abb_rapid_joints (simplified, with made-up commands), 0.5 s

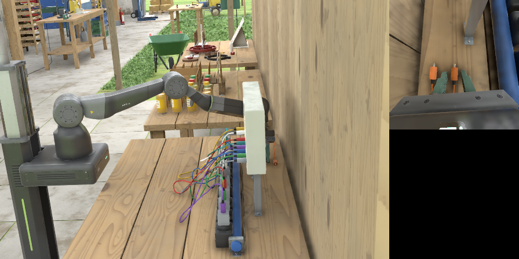R joints -17 90 17 -28 82 110, 820 63 17, 3 -49 -87, -100 -6 0, 33. Torso joints 503. Base. Camera 717 -1882 794, -8 95 -31, 100 6 -7
MoveAbsJ [-17.0,89.6,17.3,-28.5,81.7,109.7], v10, fine, tool0;
g_MoveTo 32.6;
Set_torso [503.4];
Set_base [0.0,0.0,0.0];

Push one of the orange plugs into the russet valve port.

MoveAbsJ [-17.1,89.0,18.8,-28.8,80.4,110.0], v20, fine, tool0;
g_MoveTo 0.0;
Set_base [0.1,0.0,0.0];
